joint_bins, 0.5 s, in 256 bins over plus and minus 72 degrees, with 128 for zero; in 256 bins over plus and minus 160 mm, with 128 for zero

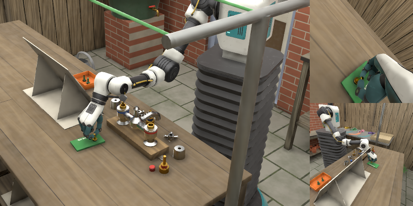R joints 34 11 68 12 -65 -4, 620 -317 24, 0 0 -100, 100 0 0, 0, tips 17 35 106, 19 55 107, 7 43 68, -10 40 60, -21 40 54. Torso joints 400. Base. Camera 1564 582 949, -72 -47 -51, -56 83 2

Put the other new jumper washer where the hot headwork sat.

131 130 140 128 113 130 0 128 128 128 128 128 128 128 128 126 128 129 127 127 129 126 128 128 128 128
